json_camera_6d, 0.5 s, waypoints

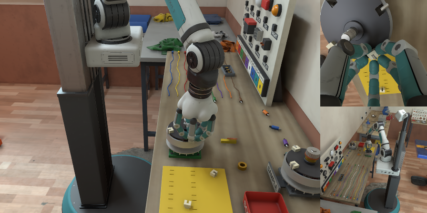R 96 82 789, -4 79 61, 32 59 -74, 17, tips 0 -20 147, 18 -7 146, 9 12 146, -8 12 145, -17 -5 145. Base. Camera 565, 0 -86 -51
{"arm": {"position": [0.096, 0.082, 0.789], "rotation": [0.946, -0.169, 0.276, 0.321, 0.589, -0.742], "gripper": 0.017, "thumb": [0.000, -0.020, 0.147], "index": [0.018, -0.007, 0.146], "middle": [0.009, 0.012, 0.146], "ring": [-0.008, 0.012, 0.145], "little": [-0.017, -0.005, 0.145]}, "base": [0.000, 0.000, 0.000]}

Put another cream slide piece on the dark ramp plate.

{"arm": {"position": [0.096, 0.080, 0.787], "rotation": [0.946, -0.168, 0.276, 0.321, 0.589, -0.742], "gripper": 0.023, "thumb": [0.000, -0.020, 0.147], "index": [0.018, -0.006, 0.147], "middle": [0.011, 0.015, 0.147], "ring": [-0.011, 0.015, 0.146], "little": [-0.018, -0.006, 0.146]}, "base": [0.000, 0.000, 0.000]}
